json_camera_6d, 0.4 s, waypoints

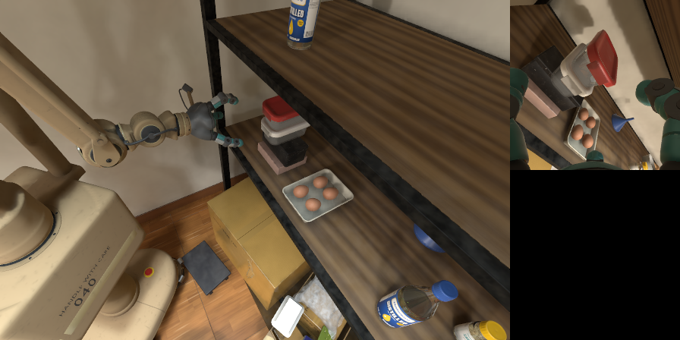R -74 -149 676, 85 -23 48, 53 27 -80, 117, tips 0 -77 119, 47 27 119, -66 38 120. Camera 680, 3 -64 -77
{"arm": {"position": [-0.074, -0.149, 0.676], "rotation": [-0.056, -0.935, -0.350, 0.531, 0.269, -0.804], "gripper": 0.117, "thumb": [0.000, -0.077, 0.119], "index": [0.047, 0.027, 0.119], "middle": [-0.066, 0.038, 0.120]}}

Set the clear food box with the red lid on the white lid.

{"done": true}
